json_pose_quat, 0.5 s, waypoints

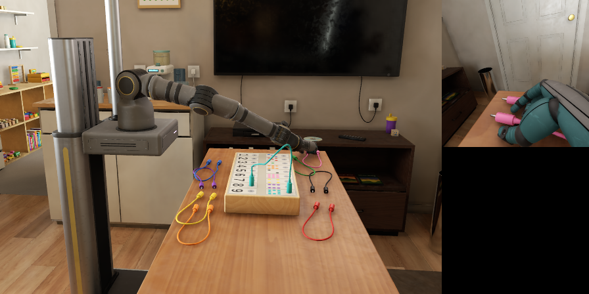R 701 197 11, 5 80 -60, 100 -7 0, 16, tips 13 19 104, 13 59 105, 5 36 62. Base. Camera 526 -1430 465, -10 96 -26, 99 11 0
{"arm": {"position": [0.701, 0.197, 0.011], "rotation": [0.306, -0.655, -0.609, -0.327], "gripper": 0.016, "thumb": [0.013, 0.019, 0.104], "index": [0.013, 0.059, 0.105], "middle": [0.005, 0.036, 0.062]}, "base": [0.000, 0.000, 0.000]}

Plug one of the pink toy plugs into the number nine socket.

{"arm": {"position": [0.701, 0.198, 0.010], "gripper": 0.008, "thumb": [0.013, 0.025, 0.104], "index": [0.013, 0.054, 0.105]}}
